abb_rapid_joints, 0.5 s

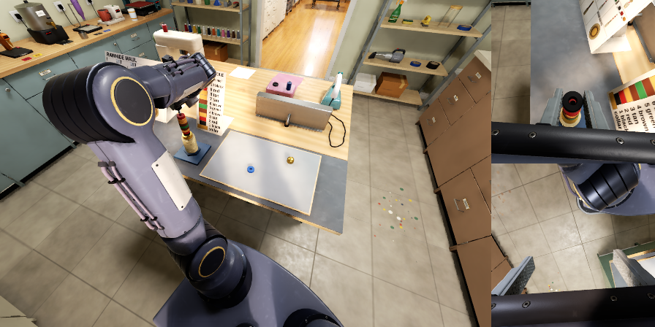R joints -32 -30 -3 104 -21 115 22, 178 -279 350, 0 0 -100, 0 100 0, 110. L joints -6 6 -33 92 -62 63 -94, 368 591 269, -2 70 -71, 100 2 0, 28. Torso joints 505. Camera 32 44 653, 51 36 -78, 57 -82 0
T_ROB_R: MoveAbsJ [-32.5,-30.0,-3.0,103.6,-20.8,115.3,22.5], vmax, fine, tool0;
T_ROB_R: g_MoveTo 110.0;
T_ROB_L: MoveAbsJ [-5.7,6.2,-32.7,92.0,-62.0,63.2,-94.3], vmax, fine, tool0;
T_ROB_L: g_MoveTo 28.1;
Set_torso [505.3];

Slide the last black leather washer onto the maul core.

T_ROB_L: MoveAbsJ [-5.4,6.7,-32.9,92.3,-62.1,62.6,-93.7], vmax, fine, tool0;
T_ROB_L: g_MoveTo 0.0;
